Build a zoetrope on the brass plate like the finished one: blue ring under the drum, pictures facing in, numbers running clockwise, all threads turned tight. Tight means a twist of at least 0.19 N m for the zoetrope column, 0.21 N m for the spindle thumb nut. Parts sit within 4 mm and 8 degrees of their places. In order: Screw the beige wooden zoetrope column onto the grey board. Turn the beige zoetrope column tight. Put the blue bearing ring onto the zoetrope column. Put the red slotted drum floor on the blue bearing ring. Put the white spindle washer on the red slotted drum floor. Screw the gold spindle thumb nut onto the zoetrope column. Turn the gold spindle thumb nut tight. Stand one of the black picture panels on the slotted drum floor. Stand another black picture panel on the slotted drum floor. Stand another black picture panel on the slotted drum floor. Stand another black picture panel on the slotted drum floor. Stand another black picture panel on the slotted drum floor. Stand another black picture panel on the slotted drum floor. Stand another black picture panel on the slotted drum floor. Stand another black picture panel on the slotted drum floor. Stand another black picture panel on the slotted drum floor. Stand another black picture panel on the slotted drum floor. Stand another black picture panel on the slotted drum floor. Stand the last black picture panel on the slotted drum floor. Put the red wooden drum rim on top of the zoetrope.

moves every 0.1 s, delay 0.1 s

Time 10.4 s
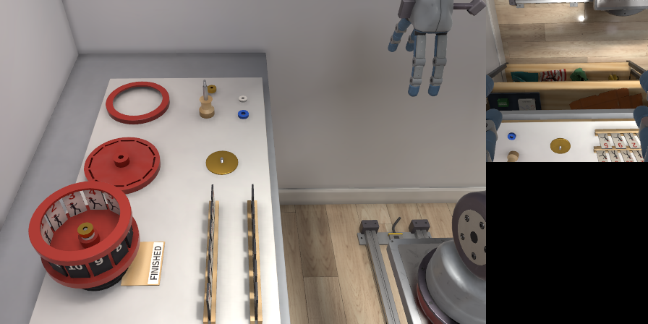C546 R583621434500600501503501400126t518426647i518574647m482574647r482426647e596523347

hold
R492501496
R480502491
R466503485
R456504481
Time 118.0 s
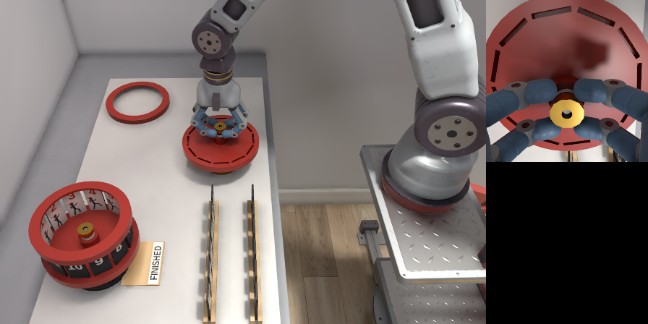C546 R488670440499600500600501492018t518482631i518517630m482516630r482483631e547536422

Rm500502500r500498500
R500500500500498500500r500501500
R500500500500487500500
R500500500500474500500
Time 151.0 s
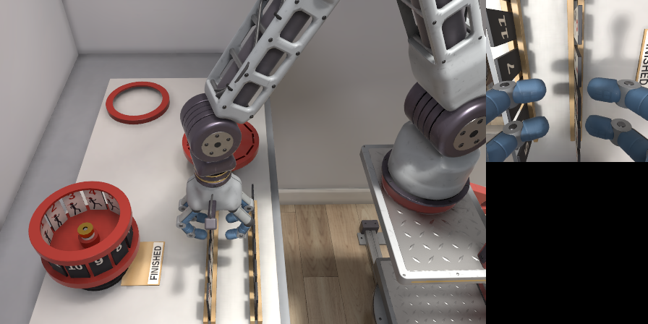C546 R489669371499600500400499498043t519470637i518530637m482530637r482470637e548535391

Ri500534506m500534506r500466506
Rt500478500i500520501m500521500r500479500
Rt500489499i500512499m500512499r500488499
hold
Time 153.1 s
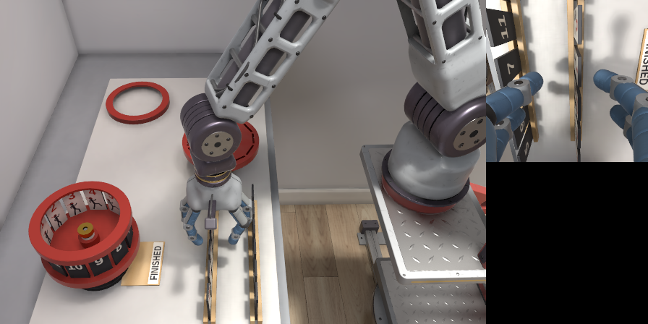C546 R489669371499600500400499498044t519472649i518532651m482550649r482450649e547536391

R490522500t500505498i500498499m500497500r500503500
R496522500i500498499m500497499
R499515500i500498499r500502499
Ri500498499m500498499r500502499
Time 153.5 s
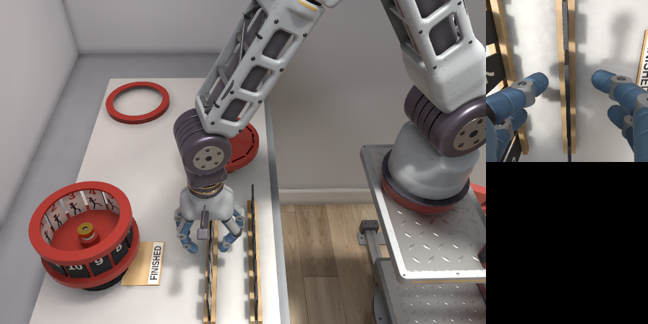C546 R485678371500600500400500498037t519477647i518530650m482547648r482452649e540541389

Ri500498499m500497500
Ri500498499m500497500r500503500
Rt500505500i500500499m500497500r500503500
Rt500504501i500493499m500498499r500503499
Rt500505501i500494499m500498499
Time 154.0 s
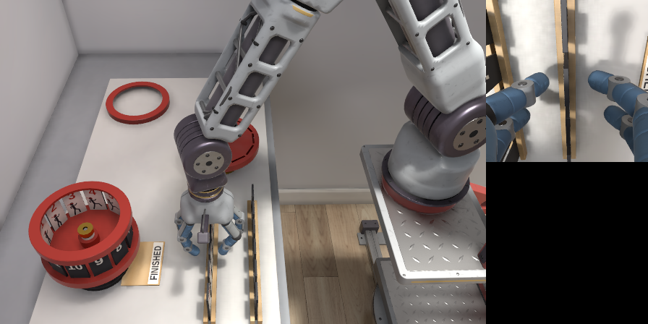C546 R485678371499600500400499498032t519479647i518527649m482544648r482456648e540541389

Rt500506500m500498499r500502499
Rt500507499i500495499r500502499
Rt500507499i500495500
Rt500507499i500495500
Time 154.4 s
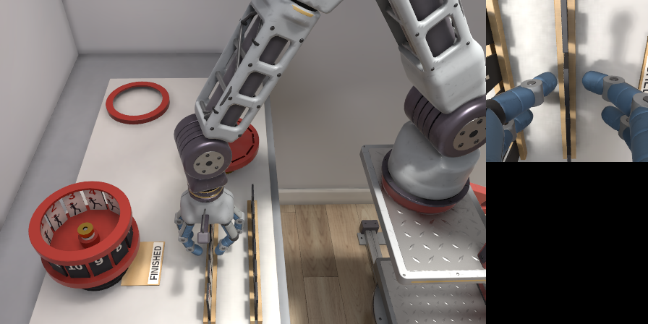C546 R485678371499600500400499498018t519486647i518521648m482541647r482459647e540541389

Rt500507499i500495500
Ri500495499
Ri500494499
Ri500494499
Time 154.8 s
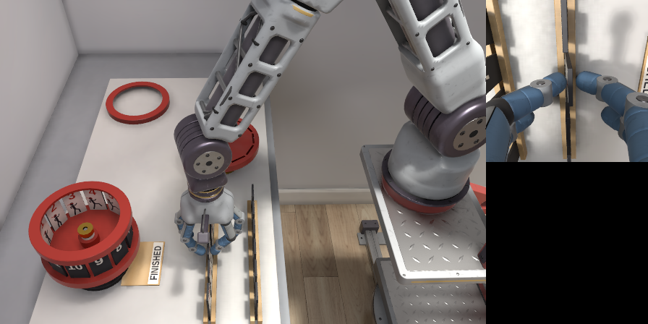C546 R485678371499600500400499498005t519494646i518515647m482541647r482459646e540541389

Ri500495499
Ri500494498
Ri500493497
R500490500t499500499
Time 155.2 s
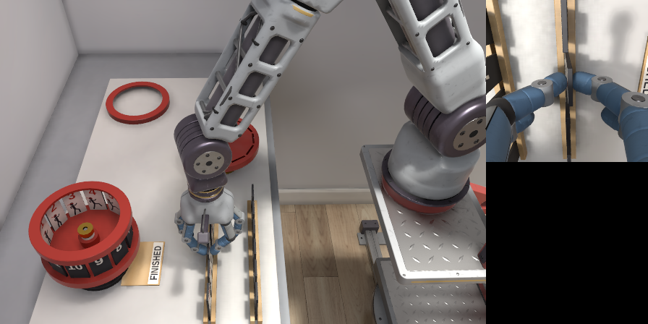C546 R485678371499600500400499498001t519493646i518511647m482541647r482459646e540541389

R500476500i500493497
R500462500
R500453500t500502499
R498449505
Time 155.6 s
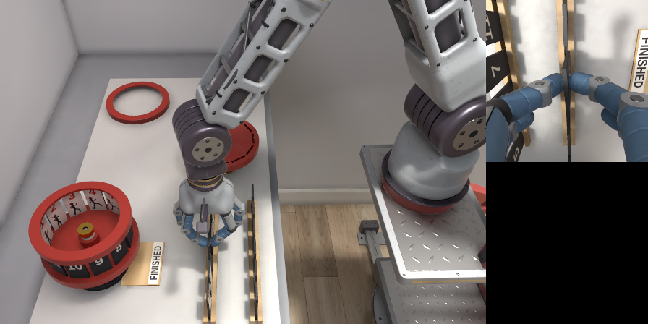C546 R486666371499600500400499498001t518492646i518509646m482541647r482459646e550534392

R496450512
R493457523500499499500
R491466534
R488479544500499500500
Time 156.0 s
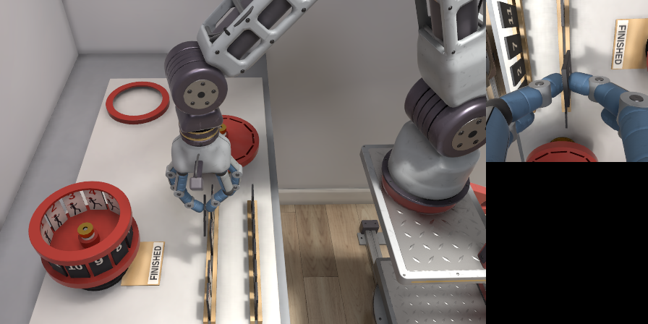C546 R483646378499600499400499497001t518492646i518509646m482541647r482459646e559529399

R487489549
R485496551501499500500
R485497551
R485497551
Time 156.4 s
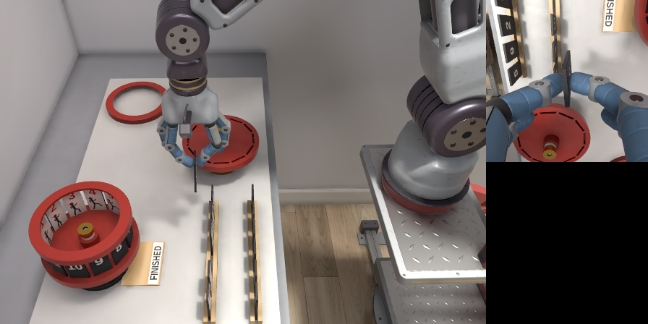C546 R478641399499600499400499496001t518492646i518509646m482541647r482459646e558530406

R486497550500499500500
R486497550
R486497551501499500500
R486497550
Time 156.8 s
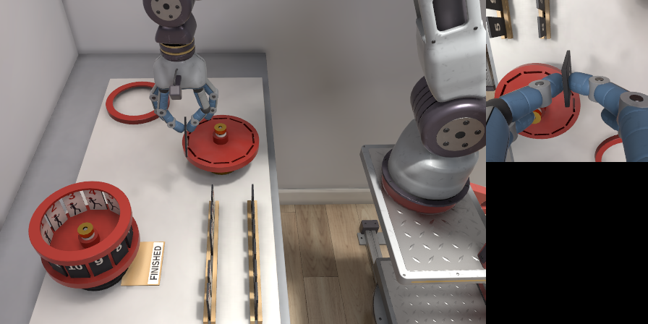C546 R471640421499600499400499495001t518492646i518509646m482541647r482459646e553532413

R486497549501499500500
R488498541
R492498530
R496499516
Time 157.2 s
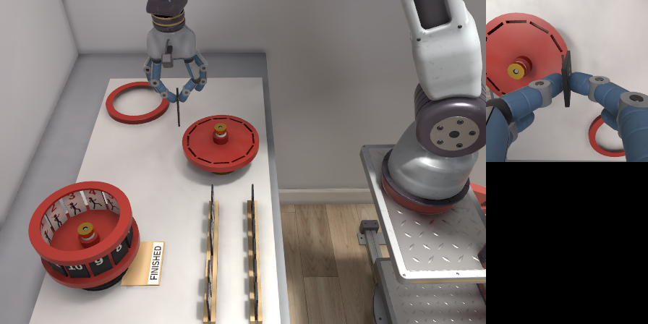C546 R466639440500600500400500494001t518492646i518509646m482541647r482459646e548535420

hold
R499500500
hold
R500501500
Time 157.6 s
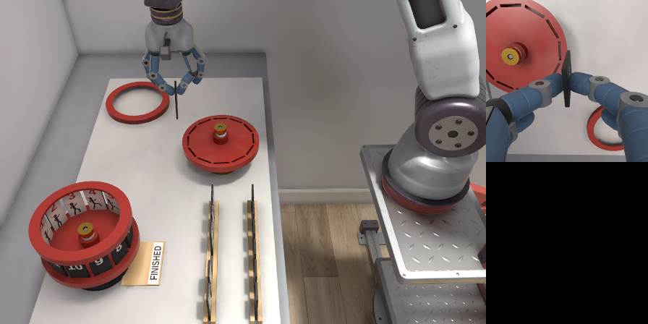C546 R465639443499600500400500494001t518492646i518509646m482541647r482459646e548535421

R503512500500502498500
R506525500500505495500
R508535500499504495500
R508539500
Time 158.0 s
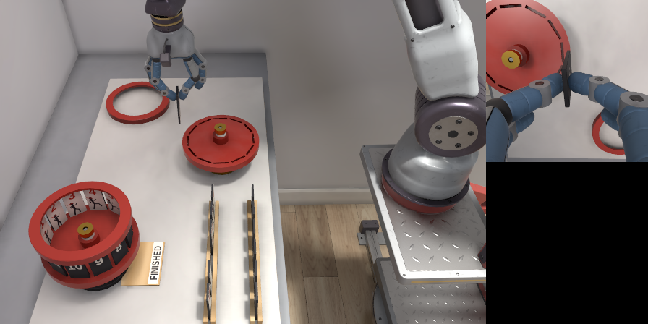C546 R467646443504600500400504498001t518492646i518509646m482541647r482459646e543538422

R506533500
R502523500
R501516500
R500514500
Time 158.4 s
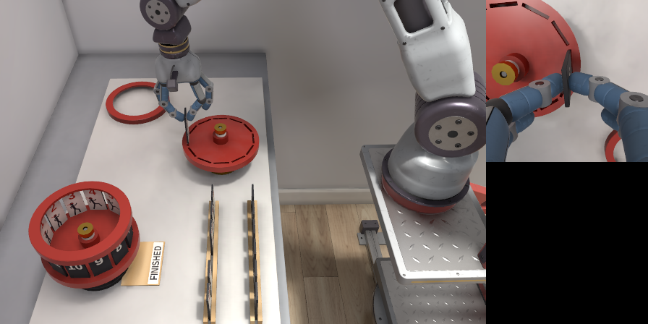C546 R469658443505600499400505499001t518492646i518509646m482541647r482459646e539541423

R500508500
hold
hold
R500500501500501500500
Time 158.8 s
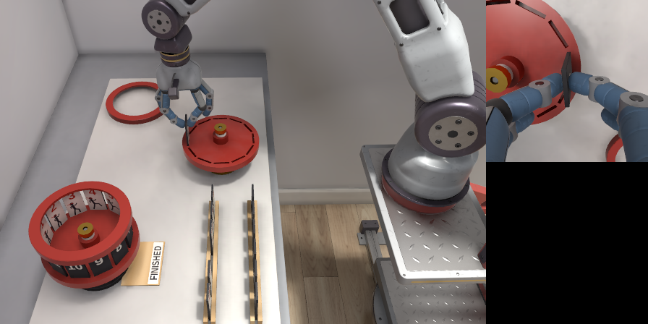C546 R469661443505600499400505499001t518492646i518509646m482541647r482459646e538541424

R500500501500502500500
R501500502500503500500
R501500502500504500500
R500500502
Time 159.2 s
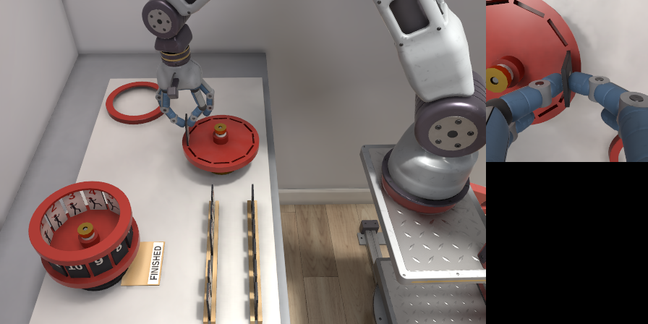C546 R469661444505600499400505503001t518492646i518509646m482541647r482459646e538541424

R500500501500502500500
hold
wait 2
Rt500496499i500503500
hold
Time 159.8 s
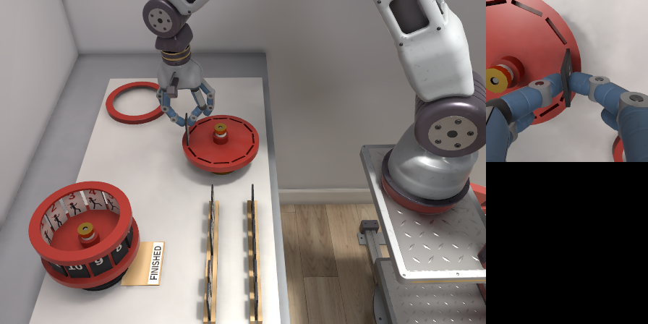C546 R469661444505600499400505505001t518492646i518509646m482541647r482459646e538542424

Rt500496499
Rt500495499i500503499
Rt500493501i500503499
Rt500491502i500504500
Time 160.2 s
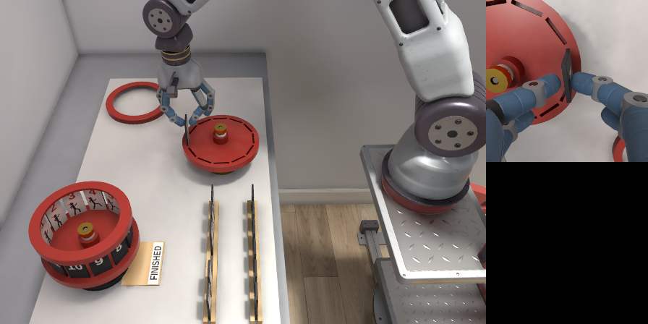C546 R469661444505600499400505505010t518486645i518512645m482541647r482459646e538542424

Rt500493502i500505501
Ri500506501
Ri500505501
Ri500505501
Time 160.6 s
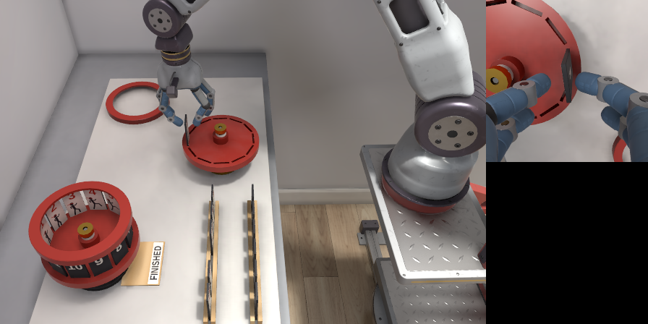C546 R469661444505600499400505505023t518478647i518517646m482541647r482459646e538542424

Ri500505501
hold
hold
R500488500
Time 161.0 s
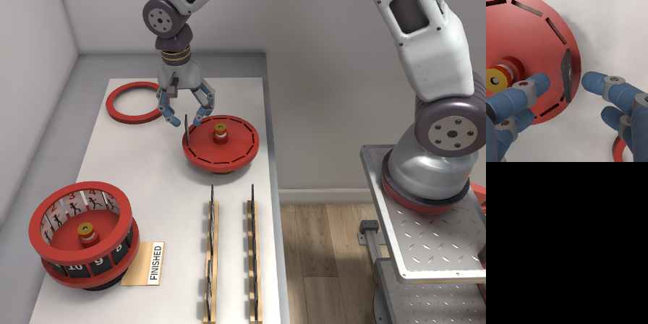C546 R469661444505600499400505505028t518478647i518522647m482541647r482459646e538542424

R501476499
R507469490
R513473479500499501500
R521488469
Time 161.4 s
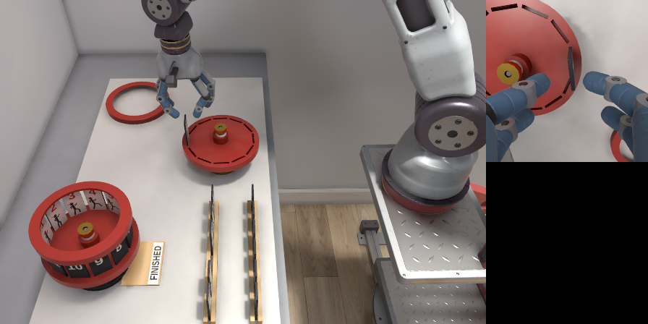C546 R471652441504600499400505505029t518478647i518523647m482541647r482459646e546536421

R525505463500499501500
R527514460500499500500
R527514459500498501500
R527515459
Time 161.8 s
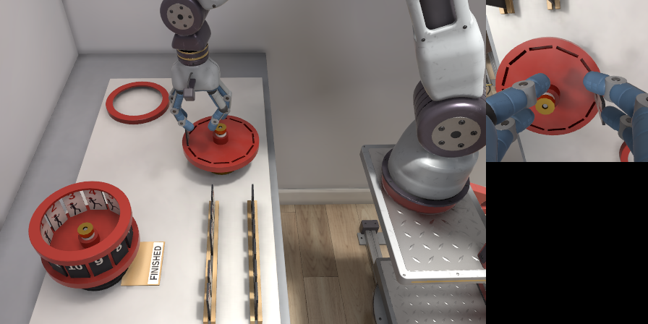C546 R482654425503600499400503503029t518478647i518523647m482541647r482459646e554532413

R527514460500499501500
R526515460500499501500
R527514460
R527514460499498501500
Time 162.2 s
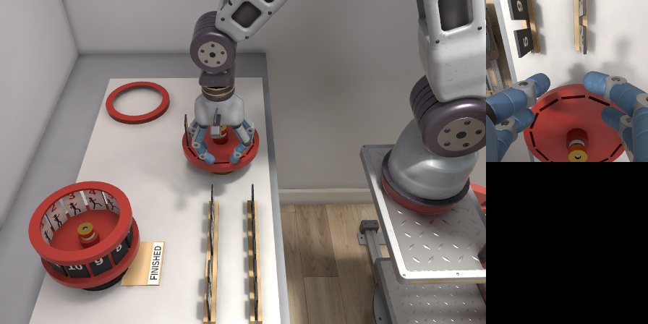C546 R493660408501600500400501501029t518478647i518523647m482541647r482459646e559529407

R527514460
R526514461500499501500
R525513463500499501500
R520511470
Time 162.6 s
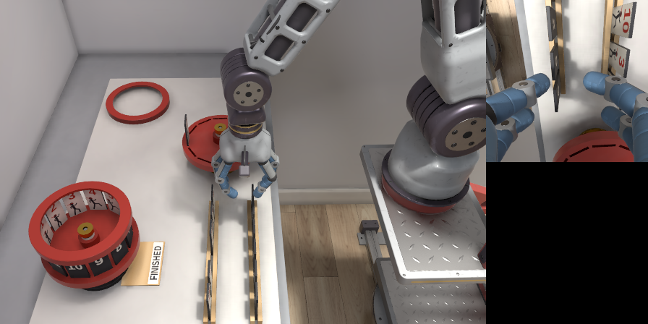C546 R505666390500600500400500499029t518478647i518523647m482541647r482459646e562529400

R514508479499499500500
R507504489
hold
hold
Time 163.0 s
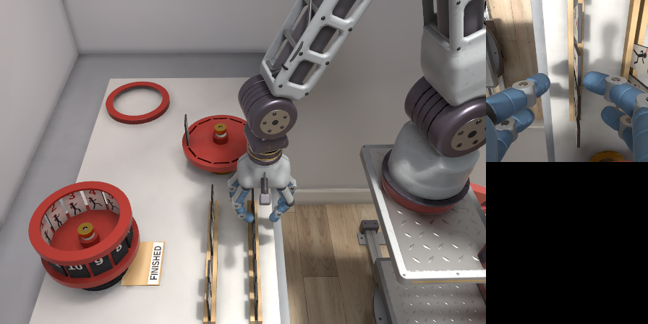C546 R510669383499600500400499498029t518478647i518523647m482541647r482459646e562529398

hold
R493509500
R488518499
R490523500
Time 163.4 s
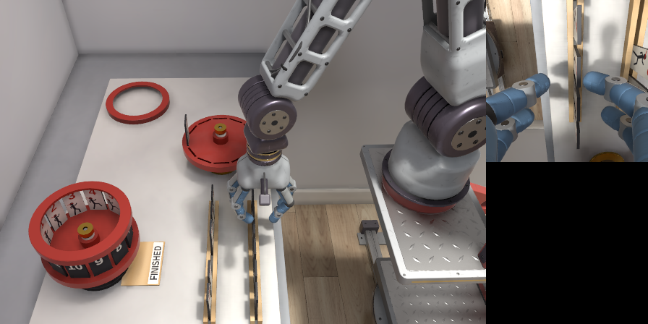C546 R508672383499600500400499498029t518478647i518523647m482541647r482459646e557531396

R497520500
R500513500
hold
hold
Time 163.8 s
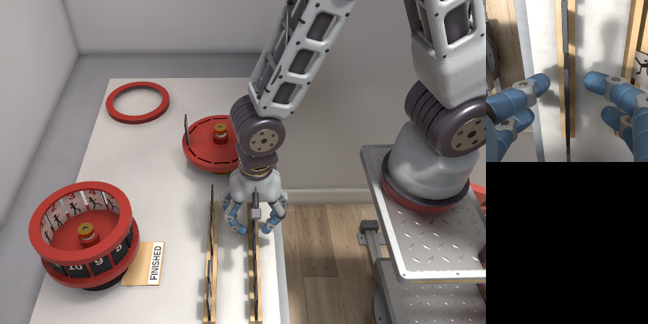C546 R506678382499600500400499498029t518478647i518523647m482541647r482459646e551533395

hold
Rt500504501i500497501
hold
Rt500505501
Rt500506500i500496500
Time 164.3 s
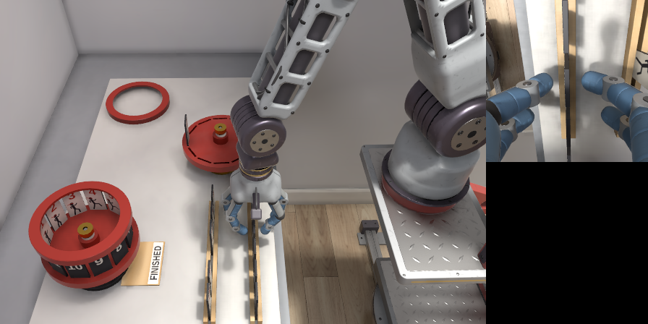C546 R506678382499600500400499498023t518482648i518520648m482541647r482459646e551533395

Rt500507499i500495500
Rt500508499
Rt500508498i500495499
Ri500495499
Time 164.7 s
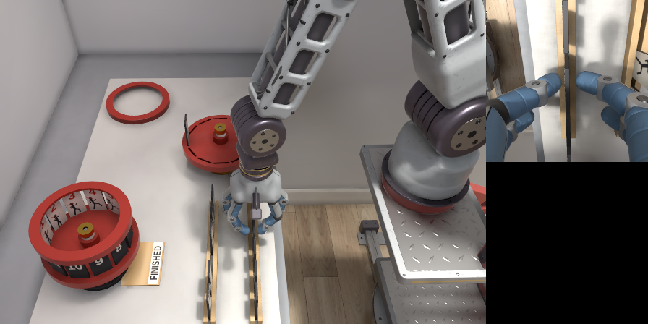C546 R506678382499600500400499498009t518491647i518516648m482541647r482459646e551533395

Ri500495499
Ri500495499
Ri500495499
Rt501501500i500495499
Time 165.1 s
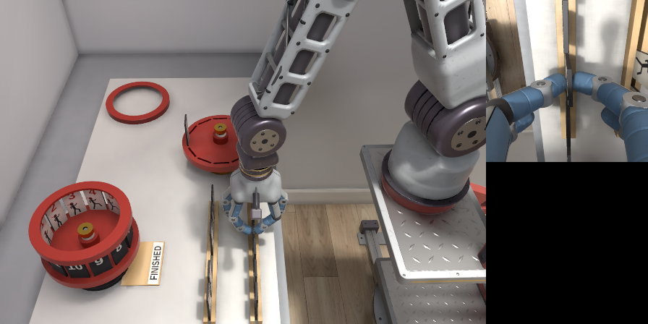C546 R506678382499600500400499498002t518493646i518511647m482541647r482459646e551533395

R500498500t501502500i500494498
R500487500t502503500i500494498
R499474500i500493497
R500461500
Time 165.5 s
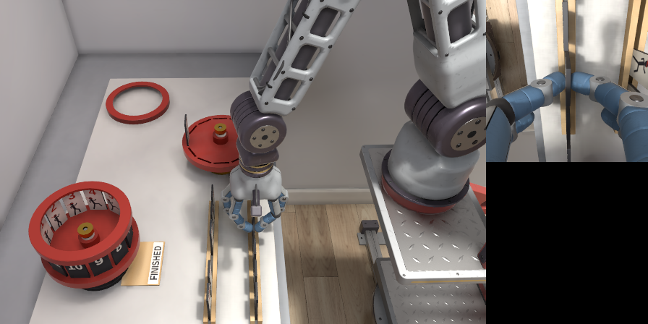C546 R506673382499600500400499498001t520493647i518510647m482541647r482459646e556531396

R499453501t499504499
R497449505500501500500
R494451511500502499500
R489458522500504499500
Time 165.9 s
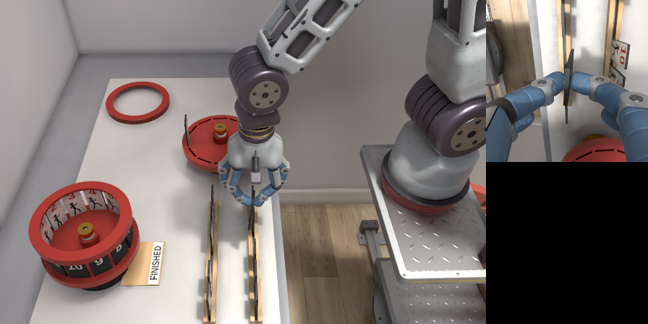C546 R505652385499600499400499499000t519493647i518509646m482541647r482459646e573525402

R483466532500506500500
R479477539501508500500
R478486543501509500500
R476492546501509500500
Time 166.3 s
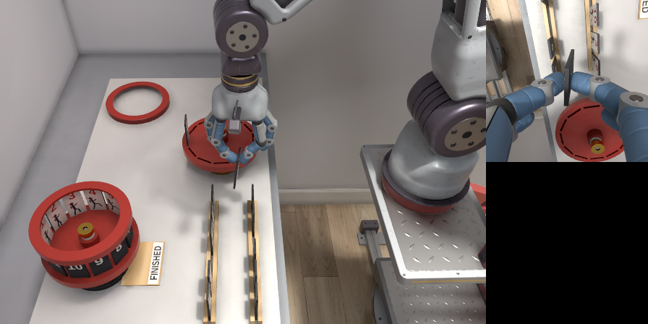C546 R497641401499600499401499510000t519493647i518509646m482541647r482459646e575525406

R476493547500509500500
R476494546500509500500
R476494546501509500500
R476494546501509500500
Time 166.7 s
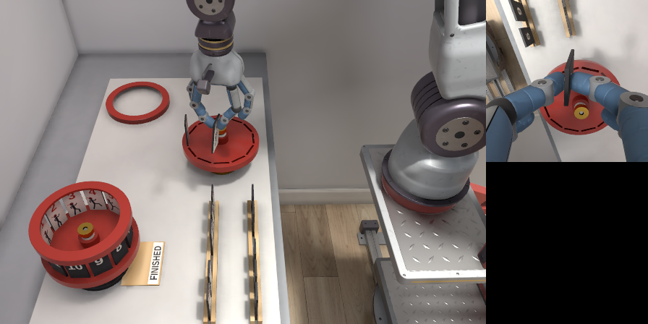C546 R487638421500600499403500524000t519493647i518509646m482541647r482459646e567527411

R476494546501509500500
R477494546501509500500
R476494546501509500500
R477495545501509500500
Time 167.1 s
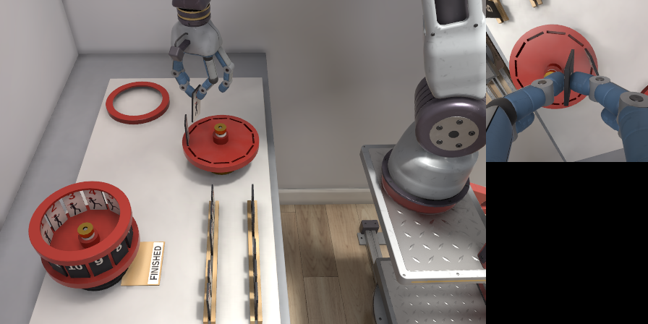C546 R477635441500600500407500537000t519493647i518509646m482541647r482459646e558530418

R478498542500508501500
R485507528500505501500
R493515513501503500500
R498512503501501500500
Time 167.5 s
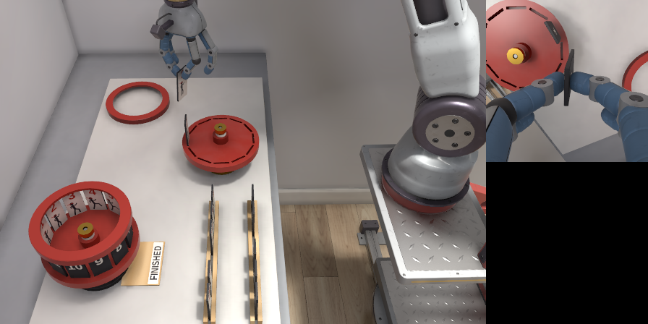C546 R470637454500600500410500545000t519493647i518509646m482541647r482459646e550535424

R500505500
hold
hold
R500508500498497496500
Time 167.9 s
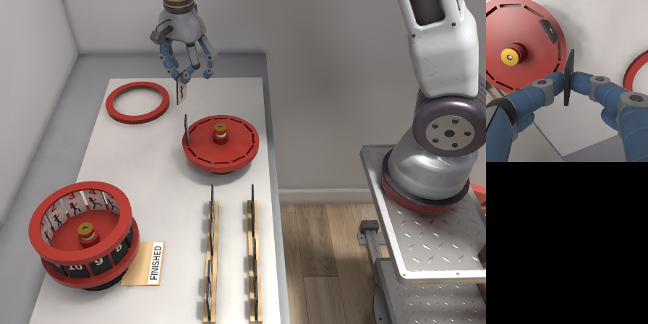C546 R470639454499600500410499545000t519493647i518509646m482541647r482459646e550535425

R500518500496494492500
R504528499497495493500
R509532496
R508532496
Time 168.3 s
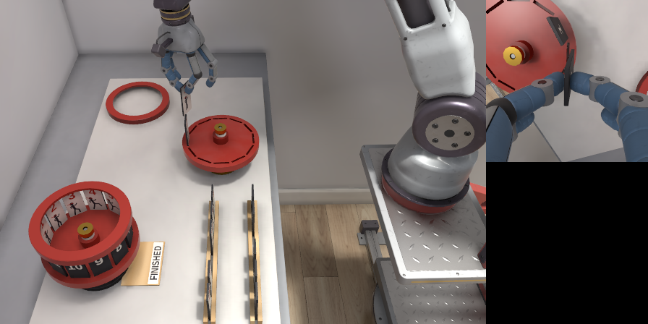C546 R472649453508600497408509539000t519493647i518509646m482541647r482459646e543539427

R504527498
R501519499
R500514500
R500511500
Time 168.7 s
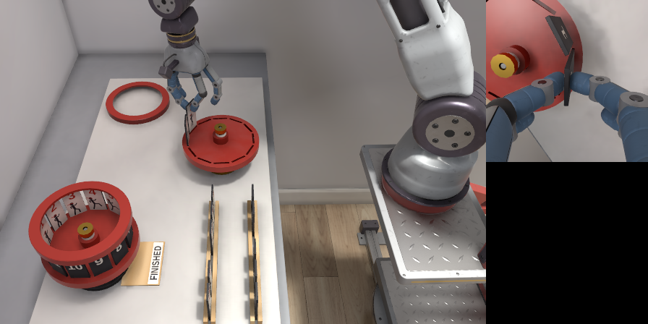C546 R473659452508600497408509539000t519493647i518509646m482541647r482459646e540541428

R500510500
R500506500
hold
hold
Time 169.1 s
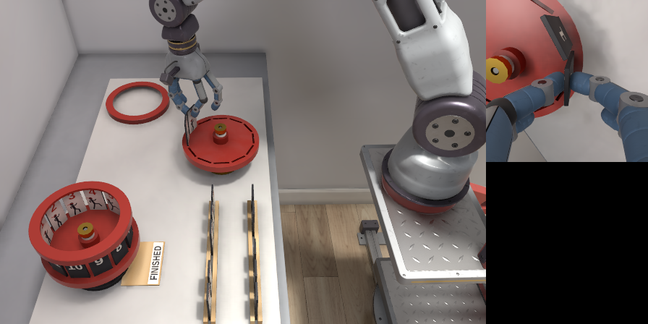C546 R473661453508600497408509539000t519493647i518509646m482541647r482459646e538542429

Rt500496499i500503499
hold
Rt500496499
Rt500496499i500503499
Rt500495500i500504500
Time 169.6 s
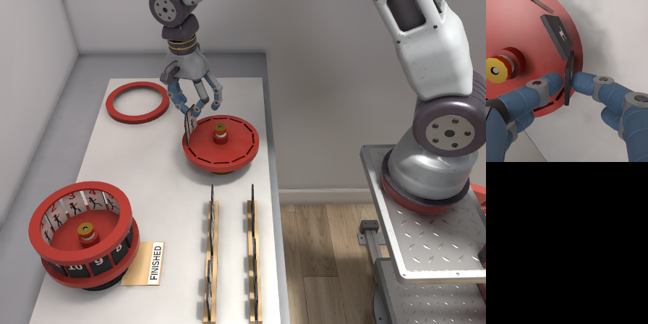C546 R473661453508600497408509539008t519489646i518512645m482541647r482459646e539542429

Rt500494500i500505500
Rt500493501i500506501
Rt500493501i500506501
Rt500494500i500506501
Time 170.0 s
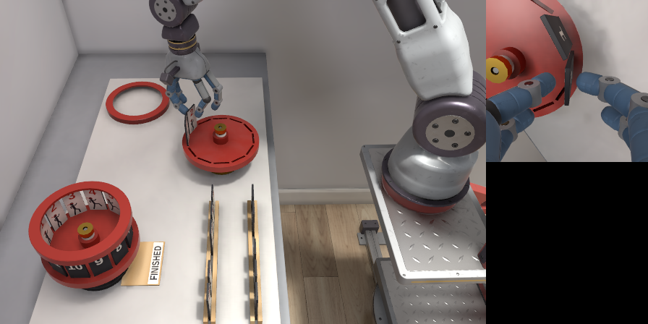C546 R473661453508600497408509539021t519481647i518518646m482541647r482459646e539542429

hold
hold
hold
hold
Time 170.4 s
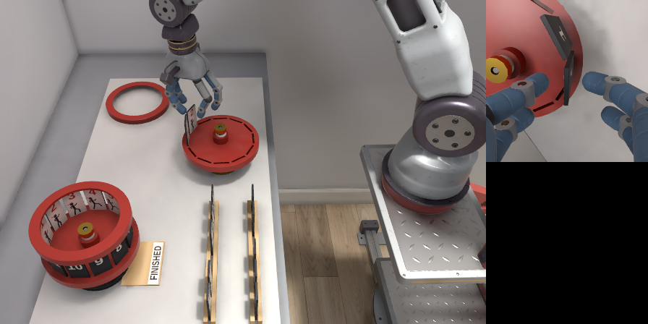C546 R473661453508600497408509539029t519477646i518522646m482541647r482459646e539542429

hold
hold
hold
R500487500
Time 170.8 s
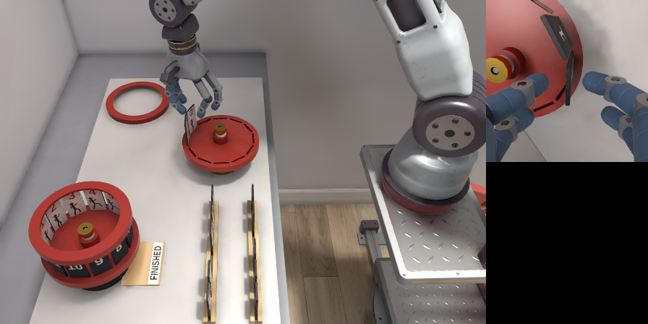C546 R473661453508600497408509539029t519477646i518522646m482541647r482459646e539542429

R501474498
R504468486500497501500
R507473473500494501500
R511487461500492501500
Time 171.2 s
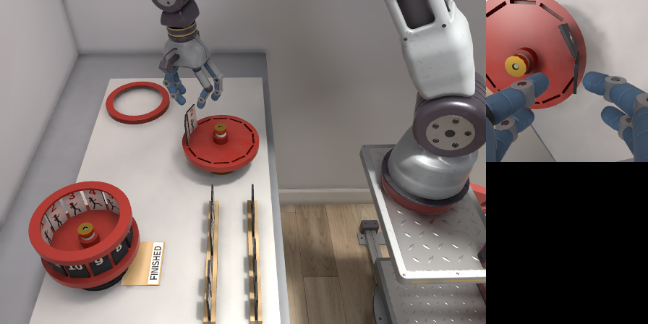C546 R474650447507600497407507535029t519477646i518522646m482541647r482459646e546537424

R512503454500490501500
R513510450501490502500
R514511450501490502500
R514511450500490502500
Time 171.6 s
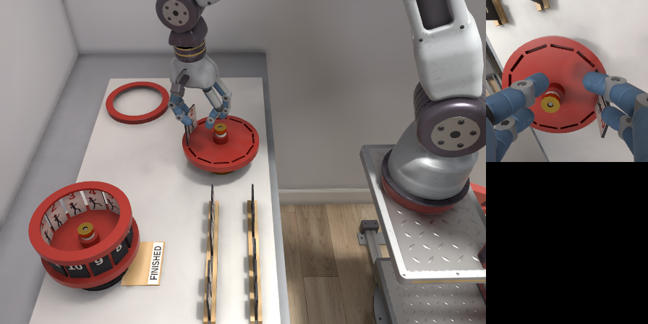C546 R480652426505600500402505521029t519477646i518522646m482541647r482459646e551533415

R513512450499489502500
R513511450499489502500
R513512452500490502500
R512517455500491502500
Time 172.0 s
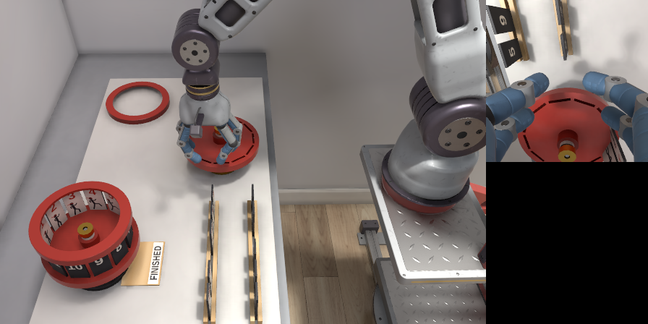C546 R486657405502600500400501505029t519477646i518522646m482541647r482459646e554531406

R511523461499492502500
R506526477499495501500
R502523493
R500514500
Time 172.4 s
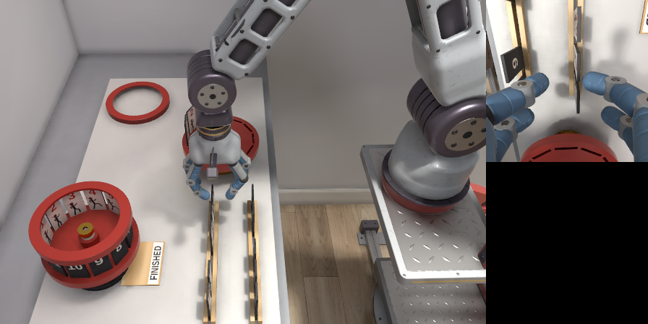C546 R488668394500600500400500498029t519477646i518522646m482541647r482459646e549534402

R500504500
R500500500
hold
R499501500
R493509500
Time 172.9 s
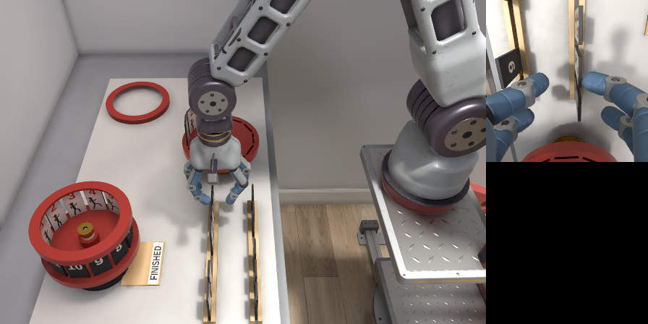C546 R488669394500600500400500498029t519477646i518522646m482541647r482459646e548534402

R488517500
R491522500
R497521500
R499513500
